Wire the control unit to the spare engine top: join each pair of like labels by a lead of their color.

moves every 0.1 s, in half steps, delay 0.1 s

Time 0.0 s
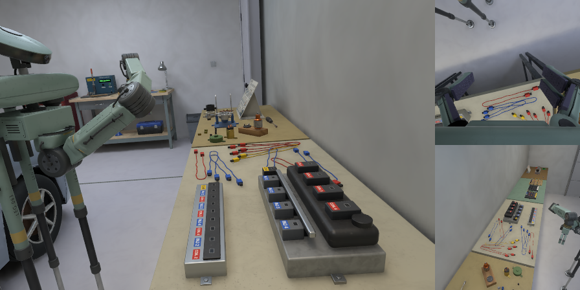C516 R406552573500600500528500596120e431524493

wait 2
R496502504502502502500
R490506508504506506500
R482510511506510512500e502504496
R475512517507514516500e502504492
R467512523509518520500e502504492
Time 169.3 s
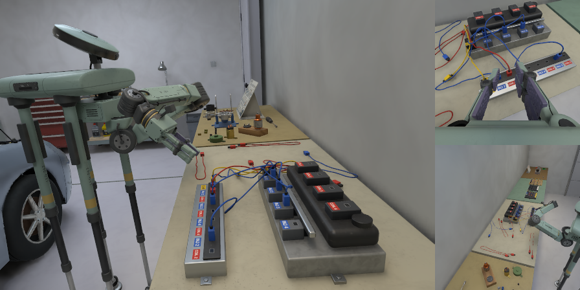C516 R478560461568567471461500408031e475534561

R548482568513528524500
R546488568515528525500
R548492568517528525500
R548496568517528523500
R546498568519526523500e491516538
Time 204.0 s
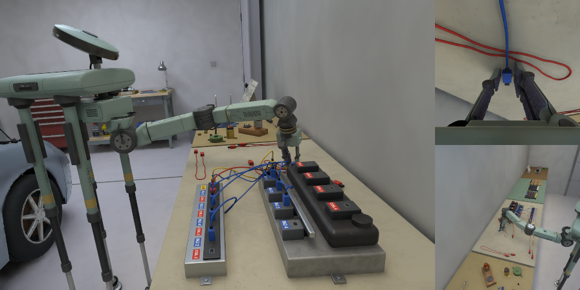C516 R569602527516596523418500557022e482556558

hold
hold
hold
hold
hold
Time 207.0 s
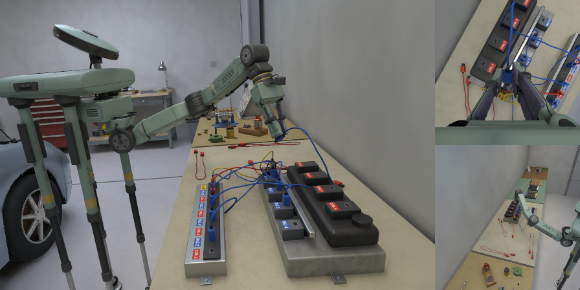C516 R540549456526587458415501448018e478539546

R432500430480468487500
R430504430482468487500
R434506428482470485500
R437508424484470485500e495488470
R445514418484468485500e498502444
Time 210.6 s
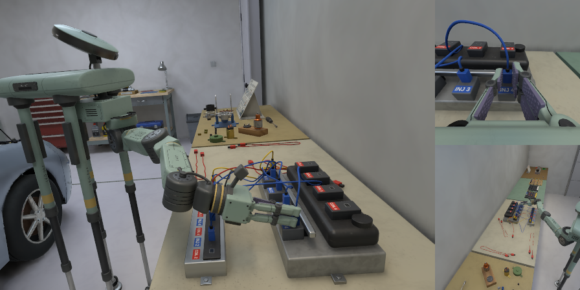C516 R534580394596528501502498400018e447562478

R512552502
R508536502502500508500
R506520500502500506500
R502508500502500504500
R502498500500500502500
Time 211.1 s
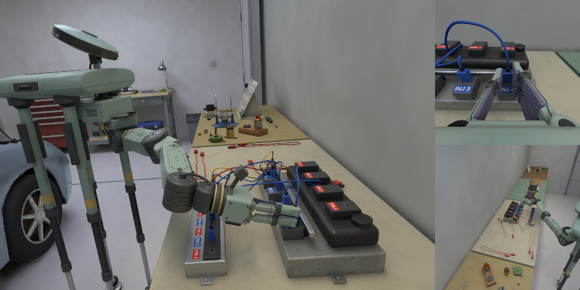C516 R534581394596529501502498400018e448561479

R502496500
hold
hold
R500496500500500498513
hold
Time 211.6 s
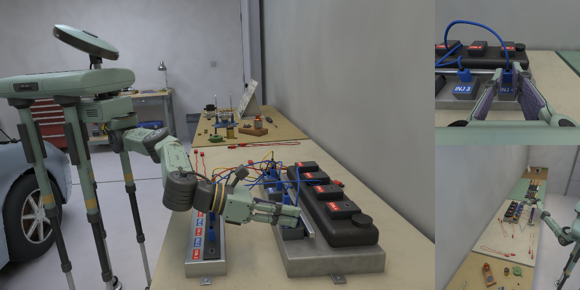C516 R535580394596529501502498400020e448561479

R500498500
hold
hold
hold
R492498500
R480494499
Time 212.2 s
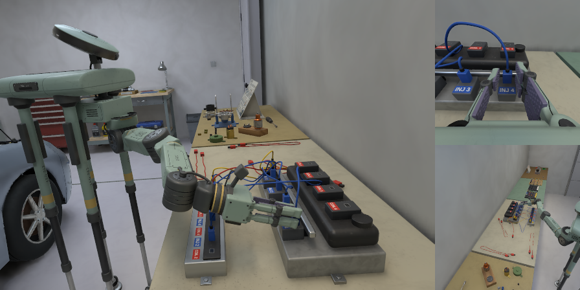C516 R534580394596529501502498400031e448560480

R464476501500502506500
R448454500502504512500
R446424500501506520500
R454404500501508528500
R472392507501510534500
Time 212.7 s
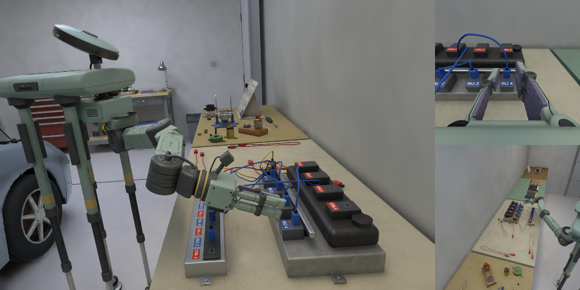C516 R523566394591541497497499400031e451548484

R485388518501510536500
R495402538503512534500
R498426566503514532500
R505446594505514532500
R506470610505514532500
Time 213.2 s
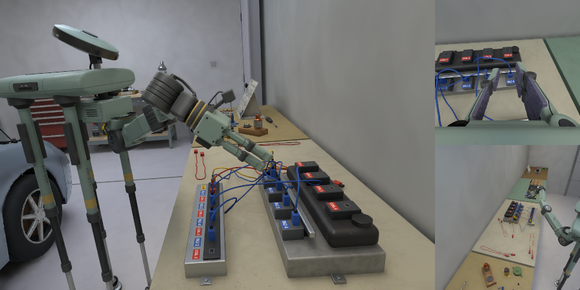C516 R520544404576564490488499401031e455533496

R506490612507514530500e570484610
R508504614507516530500e566502608
R508510612507516530500e555508600
R510514614509516532500
R508514612511518530500
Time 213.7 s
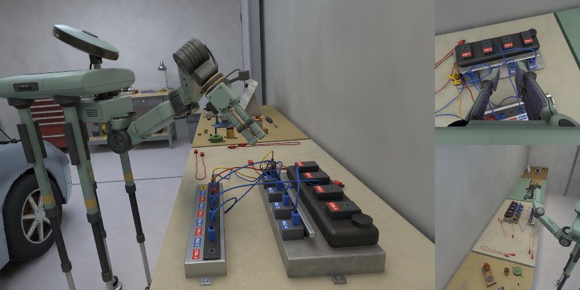C516 R522543436552584484472499404031e470532524

R508516610511520528500
R510516612511520528500
R510518612513520528500
R508516610513520526500
R508518610513522524500
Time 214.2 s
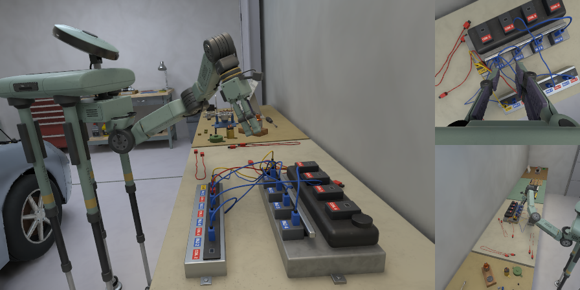C516 R524546464527595485454499411031e476534544

R510518612515524523500
R508518612517524523500e500500556
R508516610517524521500e492486556
R508516610517524519500e488482556
R506516608515526519500e484480552
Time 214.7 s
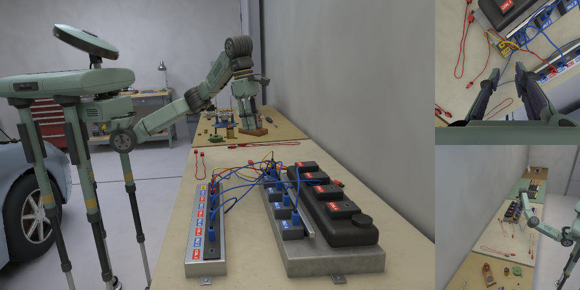C516 R526550492507600494436500423031e475533559

R506518610517526519500e478472551
R506518608517528517500e474468547
R506520608518528515500e474470545
R505530602516528513500e478482545
R505542600518528511500e482494547
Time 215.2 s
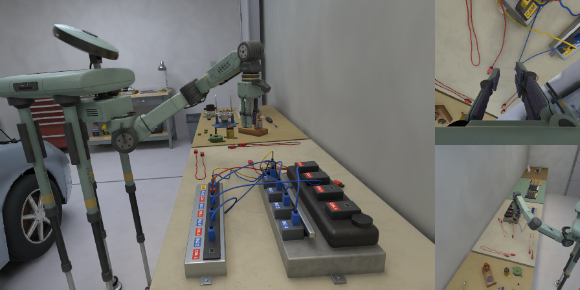C516 R527555520494599508419500441031e469527572

R503556588518530509500e490510546
R503572576516530509500e499522544
R504586560516530509500
R503596544516530507500
R499598524516530505500
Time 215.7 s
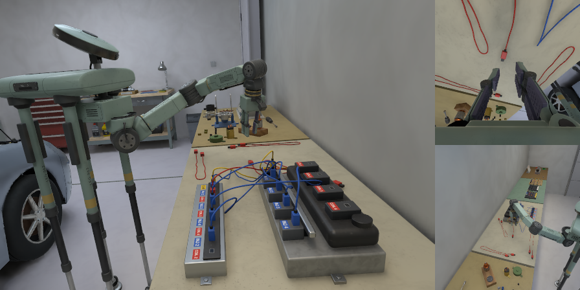C516 R528572538491597523407500463031e468532583

R500594512514528504500
R500570502510522502500
R500548500506514502500
R500526500
R500510498500502500500
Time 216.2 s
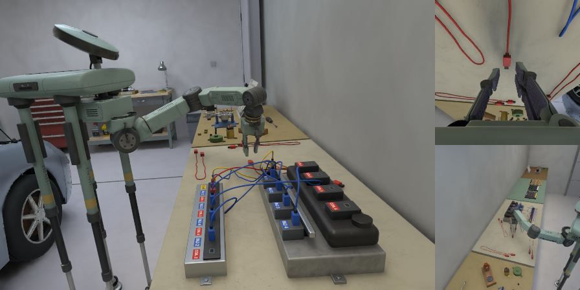C516 R528592540493594534402500482031e470539585

hold
hold
hold
hold
R502520500500502500500
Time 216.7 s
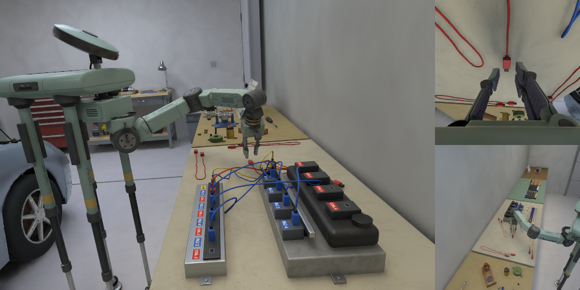C516 R528592540494594534402500482031e470539585

R502538498500506500500
R502546498
R500538500
R500526500
R500516500
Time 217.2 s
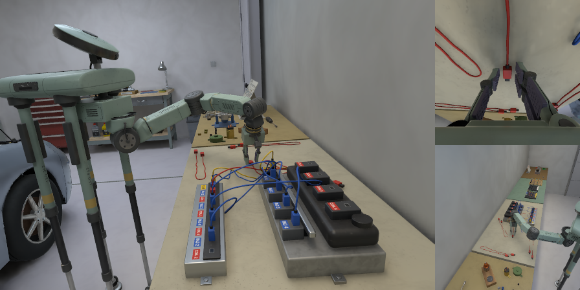C516 R529601540495594534401500485031e472543586

hold
R500502500
hold
hold
R500502500498500500469
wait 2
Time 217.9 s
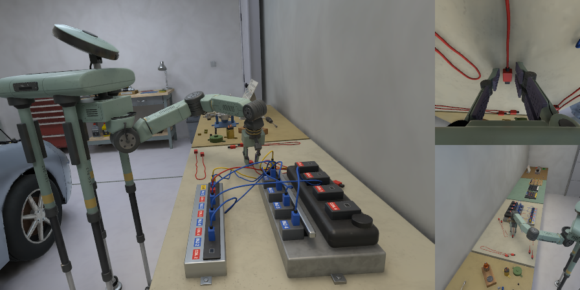C516 R528602540495594533401500485027e472544587

hold
hold
hold
hold
hold
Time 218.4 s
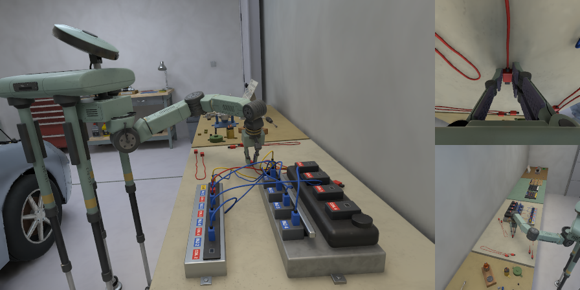C516 R528602539495594533401500485018e472544586

R500494502
R500482502
R500460500498498498500
R500438498494494498500
R500420494486486498500
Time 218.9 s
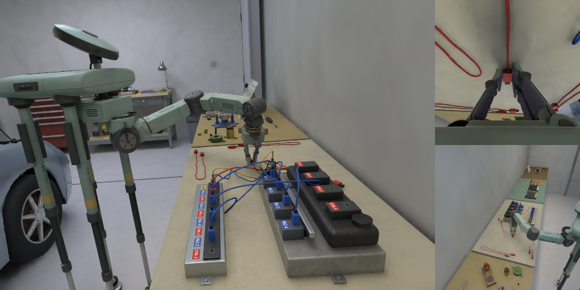C516 R529596540495594532401501484018e470540587

R498412486478478495500
R497412476474474493500
R493414466472474491500
R493424456472474491500
R492434446472472489500
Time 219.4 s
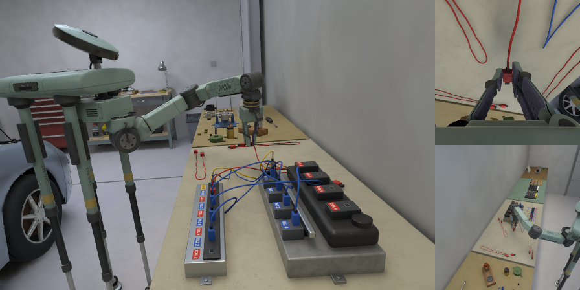C516 R527572532497600509408501462018e466533588

R490444434472472487500
R488450426474474485500
R489458422474474485500
R489466420474472485500e504506500
R491468418475472483500e510516498
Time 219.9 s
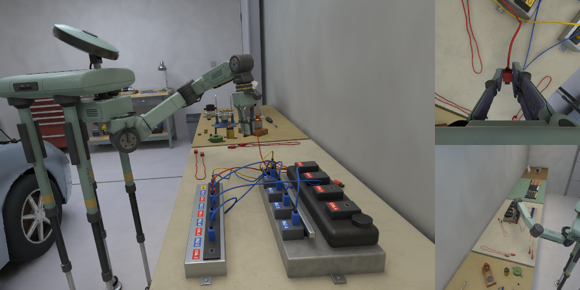C516 R525560513511599486420500440018e465530588

R493470418477474481500e516522491
R495470414479474479500e517518483
R499474414479474479500e521520477
R501476414479472477500e519512471
R505478412481472475500e523514459
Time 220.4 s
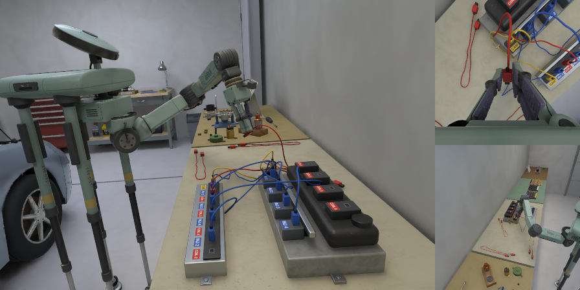C516 R524553494530592474435500424018e470534583

R513478412483472475500e524512451
R521482417483474475500e520504445
R535484421485474473500e520508441
R548486432487472472500e518508439
R564490444487472472500e514504444
